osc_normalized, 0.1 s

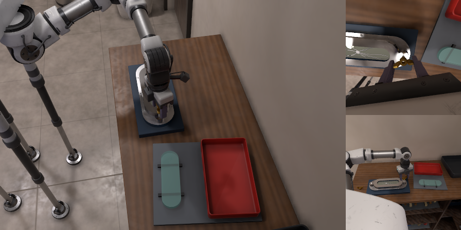R 702 -119 98, 0 1 -100, 57 -82 0, 47. Camera 813 -803 990, -6 60 -80, 99 10 1

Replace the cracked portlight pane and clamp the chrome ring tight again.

[0.074, -0.004, 0.026, -0.002, 0.000, -0.042, 0.33]
